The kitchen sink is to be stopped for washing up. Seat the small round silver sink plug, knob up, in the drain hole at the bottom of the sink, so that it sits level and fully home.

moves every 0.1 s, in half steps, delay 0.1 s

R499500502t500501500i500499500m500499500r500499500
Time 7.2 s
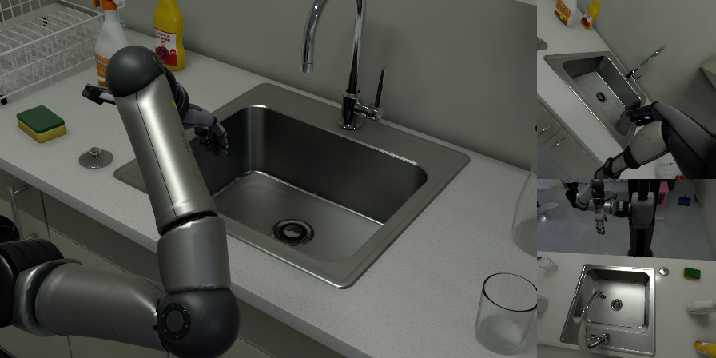C535 R480644468500600500559500581080t513490603i518589604m503590605r489590602e489644393

R495500509500498500500t500509501i500491501m500491500r500491500
R487504518500496500500t500511501i500486501m500488500r500488500
R476510537500492500500t500514501i500486501m500488500r500489500
R463518557501488498500t500511500i500490500m500489500r500489500
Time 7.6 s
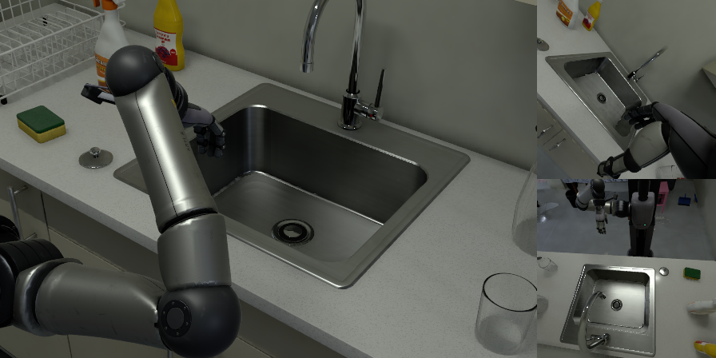C535 R479645470500600500558500582067t513499604i518578605m503580605r489580602e490644393

R451524578503484499500t500510500i500496500m500498500r500494500
R442528593503480499500t500502500m500497500r500497500
R436532604503478499500t500507500i500497500m500497500r500498500
R432534606503478499500t501517498i500490499m500493499
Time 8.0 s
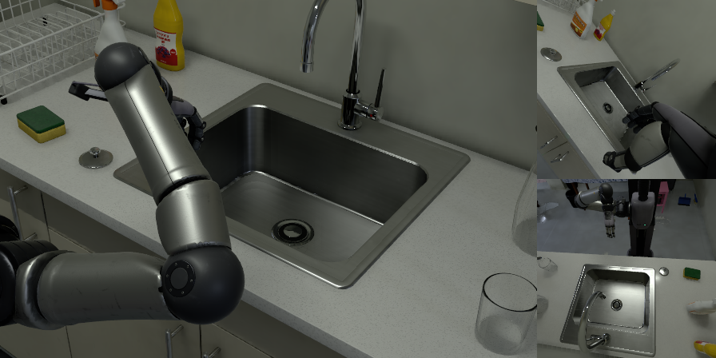C535 R471649483500600501550499587052t513508605i518571606m503574605r490573602e490637399

R431534608504478500500t500503500i500498500m500499500e500452585
R431532608504476500500t500494500i500503500m500499500e497458593
R433534609504476500500m500501500e493464597
R433534609504476500500t500494500e486468600
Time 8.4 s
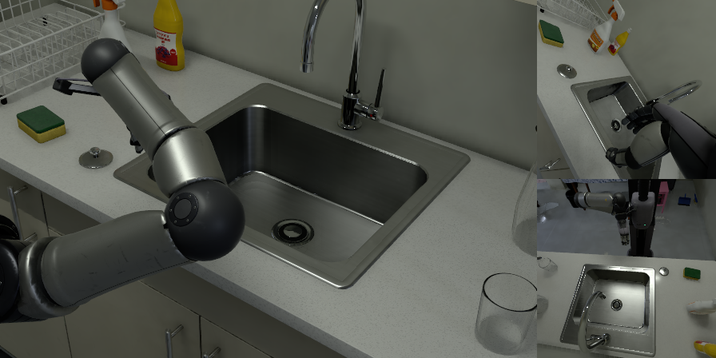C535 R459655502501600502537498593045t513512605i518569605m503571605r490571602e490628414

R432534606505476499500e482474603
R432532606505476499500e479480605
R432534606504476500500e473488607
R431534608504478500500e469494607
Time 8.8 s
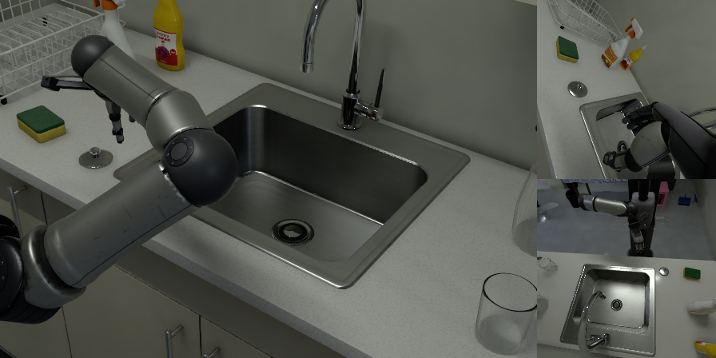C535 R448661521501600504523496597049t513508604i518571605m503570605r490571602e487622432

R431536608504478500500e464504606
R432540606505478499500e462512603
R436548604505476499500
R439556599505476499500
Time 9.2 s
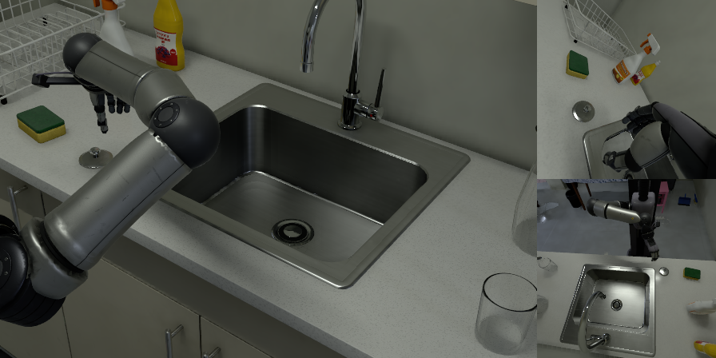C535 R436668539500600506510494599050t513508604i518571605m503570605r490571602e481622451

R444562590504478500500
R451566578503484499500
R462564561503488499500e471538562
R472558544e478534547
